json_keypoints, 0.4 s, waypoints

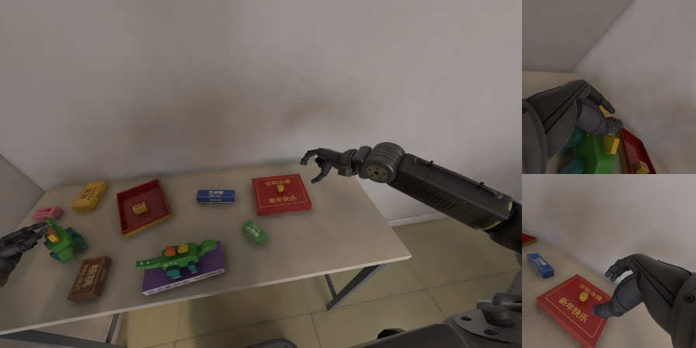R 514 -250 188, 21 42 -88, 95 12 28, 53, tips 12 6 105, 20 72 106, 6 72 105, -8 34 55, -18 33 50. L 530 517 107, 65 -76 -2, -76 -65 0, 9, tips 17 -22 104, 14 -50 107, 5 -38 53, -9 -36 47, -18 -35 43. Base. Camera 134 -16 585, 70 -15 -70, -21 -98 0
{"right": {"points": [488.8, -300.5, 293.4, 479.5, -254.2, 177.2, 548.9, -245.7, 197.9], "thumb": [12.5, 6.5, 104.5], "index": [19.6, 71.9, 105.5], "middle": [5.8, 72.0, 105.1], "ring": [-8.5, 33.7, 55.3], "little": [-17.7, 32.6, 49.7]}, "left": {"points": [453.0, 608.8, 109.8, 519.4, 507.8, 107.3, 541.6, 526.6, 107.3], "thumb": [16.6, -22.3, 104.5], "index": [13.9, -50.3, 106.5], "middle": [5.3, -37.7, 52.9], "ring": [-8.8, -35.8, 46.6], "little": [-18.4, -35.4, 42.7]}, "base": [0.0, 0.0, 0.000]}

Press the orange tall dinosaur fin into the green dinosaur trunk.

{"right": {"points": [488.0, -301.1, 293.3, 479.0, -254.7, 177.2, 548.0, -246.3, 197.9], "thumb": [12.5, 6.3, 104.5], "index": [19.6, 71.8, 105.5], "middle": [5.8, 71.8, 105.1], "ring": [-8.5, 33.9, 54.4], "little": [-18.2, 32.6, 48.9]}, "left": {"points": [460.5, 564.6, 184.5, 501.5, 452.5, 154.0, 548.3, 481.8, 159.7], "thumb": [13.0, -2.9, 104.5], "index": [12.4, -72.3, 105.7], "middle": [5.3, -36.3, 59.7], "ring": [-8.7, -35.4, 51.8], "little": [-18.6, -34.1, 46.7]}}
